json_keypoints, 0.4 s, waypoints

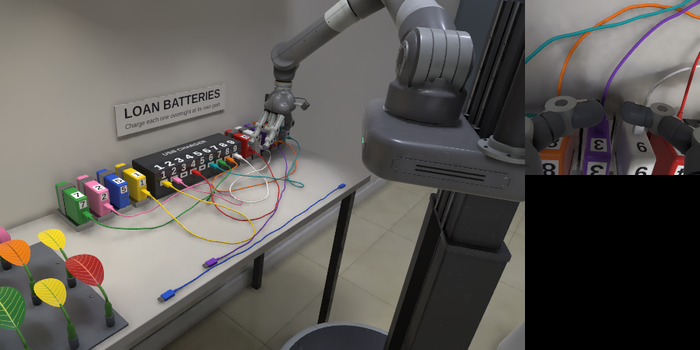R 413 -453 80, -2 8 -100, 39 92 7, 15, tips 0 -20 158, 30 123 159, 0 18 160, -30 121 160. Base. Camera 223 848 608, 16 -88 -46, -97 -22 8
{"arm": {"points": [415.7, -462.8, 199.5, 406.0, -468.6, 78.8, 419.7, -436.7, 81.2], "thumb": [0.0, -20.4, 157.5], "index": [30.3, 122.6, 158.9], "middle": [0.0, 17.7, 160.2], "ring": [-30.3, 121.2, 160.1]}, "base": [0.0, 0.0, 0.000]}

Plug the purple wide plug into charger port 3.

{"arm": {"points": [418.4, -301.4, 216.8, 413.2, -309.9, 96.0, 414.1, -276.2, 98.4], "thumb": [0.0, -19.3, 157.4], "index": [30.3, 126.1, 155.2], "middle": [0.0, 17.5, 160.3], "ring": [-30.3, 126.2, 156.1]}}
